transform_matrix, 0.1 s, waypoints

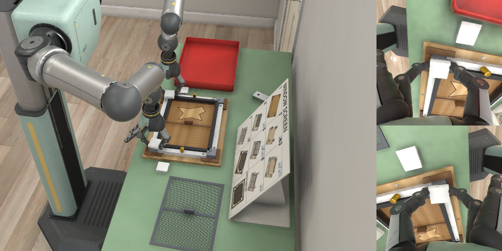R 373 -152 892, 0 0 -100, -98 18 0, 34, tips 0 -28 145, 23 95 135, 0 25 146, -23 95 135. L 372 148 890, 0 0 -100, 99 12 0, 35, tips 0 28 145, 23 -99 132, 0 -24 146, -23 -99 132. Base. Camera 670 -1199 2025, -12 71 -69, 99 16 0
right matrix: -0.177 -0.984 -0.001 0.373 -0.984 0.177 0.001 -0.152 -0.001 0.001 -1.000 0.892; gripper: 0.034; thumb: 0.000 -0.028 0.145; index: 0.023 0.095 0.135; middle: 0.000 0.025 0.146; ring: -0.023 0.095 0.135
left matrix: -0.120 0.993 -0.003 0.372 0.993 0.120 -0.004 0.148 -0.004 -0.003 -1.000 0.890; gripper: 0.035; thumb: 0.000 0.028 0.145; index: 0.023 -0.099 0.132; middle: 0.000 -0.024 0.146; ring: -0.023 -0.099 0.132
base: 0.000 0.000 0.000

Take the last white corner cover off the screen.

right matrix: -0.183 -0.983 -0.002 0.373 -0.983 0.183 0.002 -0.152 -0.001 0.002 -1.000 0.892; gripper: 0.020; thumb: 0.000 -0.013 0.141; index: 0.023 0.090 0.139; middle: 0.000 0.005 0.140; ring: -0.023 0.090 0.139
left matrix: -0.174 0.985 -0.003 0.372 0.985 0.174 -0.004 0.148 -0.004 -0.004 -1.000 0.890; gripper: 0.021; thumb: 0.000 0.014 0.141; index: 0.023 -0.095 0.135; middle: 0.000 -0.006 0.140; ring: -0.023 -0.095 0.135
